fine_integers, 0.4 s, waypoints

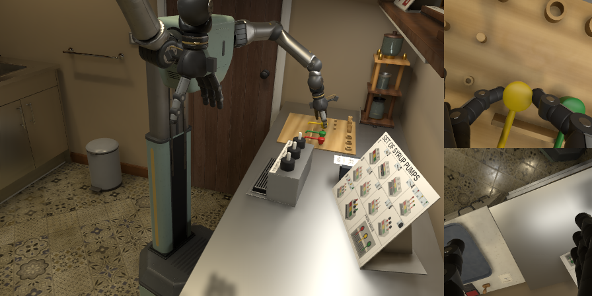R 450 -498 1321, 0 0 -100, 0 100 0, 126, tips 0 -75 145, 23 74 147, 0 74 147, -23 74 147. L 423 609 924, 29 17 -94, 52 -86 0, 27, tips 0 23 144, 23 -87 141, 0 -22 146, -23 -89 140. Base. Camera 974 -1141 1626, -51 74 -44, 82 58 3
44952,-49795,132050,-9,-31393,-5,12610,0,-7531,14509,2303,7363,14674,0,7363,14674,-2303,7363,14674,42280,60851,92410,-29003,-8062,-5039,2722,0,2326,14436,2303,-8656,14120,0,-2166,14580,-2303,-8888,13988,0,0,0

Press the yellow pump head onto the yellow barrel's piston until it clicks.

44904,-49823,132053,-7,-31403,-23,12610,0,-7528,14510,2303,7360,14675,0,7360,14675,-2303,7360,14675,42487,56284,99256,-29071,-7943,-5048,1233,0,288,13663,2303,-8034,14431,0,924,13188,-2303,-8125,14323,-2,-3,-2
